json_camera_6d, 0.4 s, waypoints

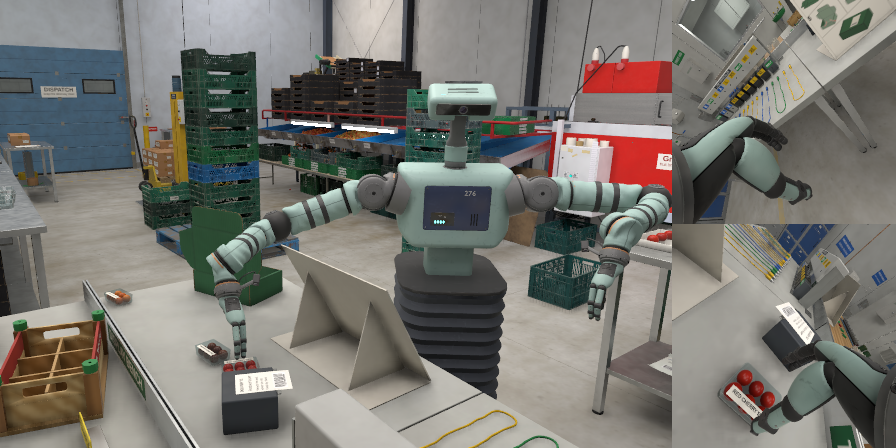R -231 287 1239, 0 97 24, 31 23 -92, 77, tips 13 -6 104, 18 84 105, 3 84 105. L 618 204 1237, 1 97 24, 62 -19 76, 58, tips 13 -4 105, 18 -75 105, 4 -74 105. Base. Camera 655, 1 -97 -24
{"right": {"position": [-0.231, 0.287, 1.239], "rotation": [0.950, -0.071, 0.303, 0.311, 0.230, -0.922], "gripper": 0.077, "thumb": [0.013, -0.006, 0.104], "index": [0.018, 0.084, 0.105], "middle": [0.003, 0.084, 0.105]}, "left": {"position": [0.618, 0.204, 1.237], "rotation": [-0.782, -0.139, 0.608, 0.624, -0.191, 0.758], "gripper": 0.058, "thumb": [0.013, -0.004, 0.105], "index": [0.018, -0.075, 0.105], "middle": [0.004, -0.074, 0.105]}, "base": [0.000, 0.000, 0.000]}

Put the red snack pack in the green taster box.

{"right": {"position": [-0.230, 0.346, 1.257], "rotation": [0.950, -0.072, 0.303, 0.311, 0.231, -0.922], "gripper": 0.077, "thumb": [0.013, -0.006, 0.104], "index": [0.018, 0.084, 0.105], "middle": [0.003, 0.084, 0.105]}, "left": {"position": [0.618, 0.204, 1.237], "rotation": [-0.782, -0.138, 0.608, 0.624, -0.190, 0.758], "gripper": 0.059, "thumb": [0.013, -0.004, 0.105], "index": [0.018, -0.075, 0.105], "middle": [0.004, -0.074, 0.105]}, "base": [0.000, 0.000, 0.000]}
